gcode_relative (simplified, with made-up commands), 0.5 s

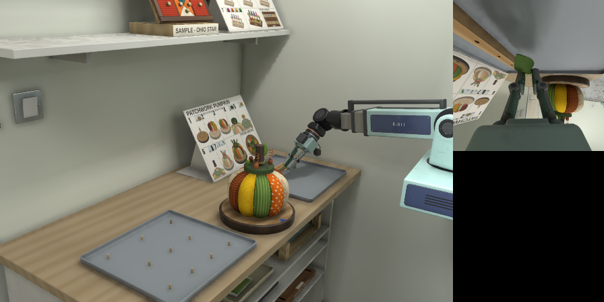R 625 -28 68, 33 59 -74, -93 34 -14, 13. Base. Camera -81 1462 661, 53 -79 -32, -82 -56 2

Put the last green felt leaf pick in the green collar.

G91 G1 X20.6 Y31.6 Z4.8 A-30.7 B-5.7 C28.8 S0.1
